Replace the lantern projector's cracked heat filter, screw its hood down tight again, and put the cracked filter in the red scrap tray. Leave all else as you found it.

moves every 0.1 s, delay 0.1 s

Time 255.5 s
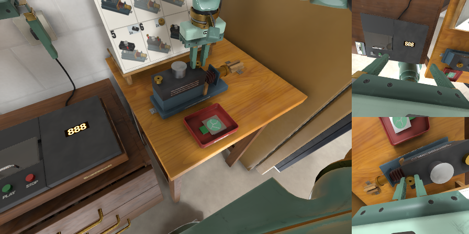C554 R515583363500600501401500484022e579520330 L421552321500600499589500545110e391514259

R500500499499557501500
R500500499500556501500
R500500499500552501500e496486497
R500500499500532500500
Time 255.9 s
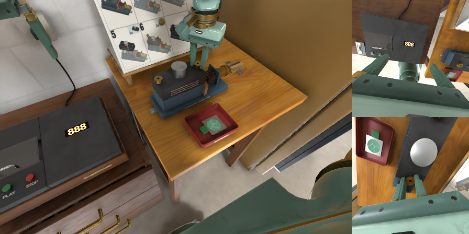C554 R515583363500600500422500563022e577514329 L421552321500600499589500545110e391514258

R500500499500511500500
hold
hold
R500499499500477500514
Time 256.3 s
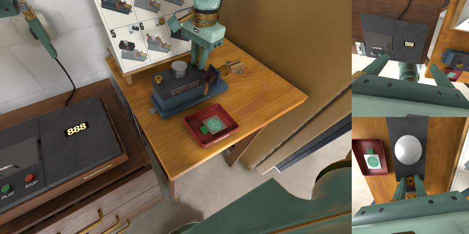C554 R515582363500600500436500577022e577513329 L421551321500600499589500545110e391514258

R500499499500453500512
R500500499500444500500
R500500499500444500500
R500499500500444500500
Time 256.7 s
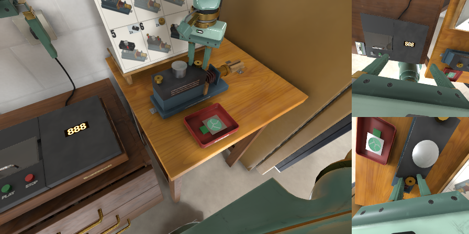C554 R515582362500600500403500522034e579518330 L421551321500600499589500545110e391514258

R500499500501443500500
R500499499501444500500
R500500499500445500500
R500500500500444500500
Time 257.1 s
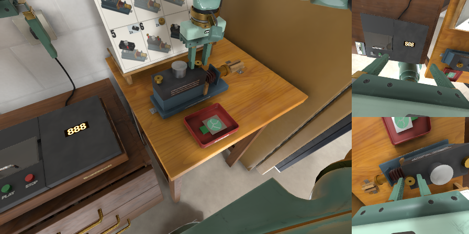C554 R515582362500600500418500442034e580524331 L421551321500600499589500545110e391514258

R500500500501444500500e500507501
R501499499501443500500
R500499499500443500500
R500500499500444500500
